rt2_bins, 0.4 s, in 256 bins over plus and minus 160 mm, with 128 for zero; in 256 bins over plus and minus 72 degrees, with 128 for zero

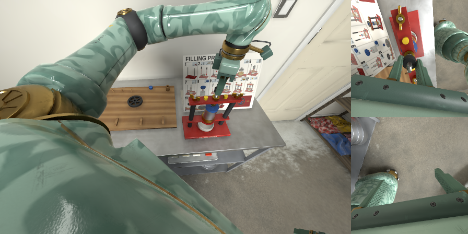R 351 -449 722, 0 0 -100, 0 -100 0, 110. L 481 136 1070, -1 -1 -100, -94 -33 2, 28. Base. Head 40 55. Camera 124 46 1359, 44 37 -82, 64 -77 0

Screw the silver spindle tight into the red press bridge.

0 128 128 128 128 128 128 0 128 128 120 128 128 128 221 128 128 128 128 128
